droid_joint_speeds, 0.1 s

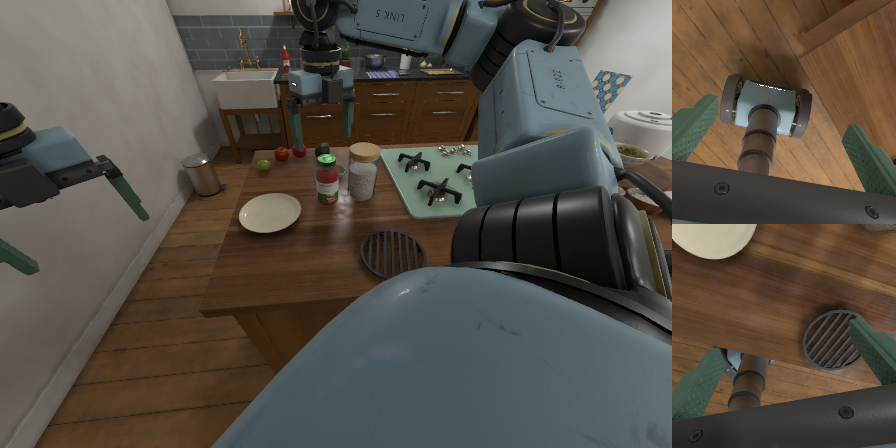R joints 139 69 -125 101 -72 98 -136, 395 -415 302, 0 -1 -100, -27 -96 1, 110. L joints 106 8 -89 77 105 -97 70, 457 -14 284, 0 0 -100, 0 -100 0, 110. Torso joints 364. Camera 73 -64 500, 46 -56 -69, -77 -64 0

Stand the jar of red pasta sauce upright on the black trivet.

[-0.17, -0.04, -0.05, -0.30, -0.04, -0.12, 0.43, 0.00, 0.00, -0.01, 0.00, -0.01, 0.00, 0.00, 0.00, 0.00, 0.000]
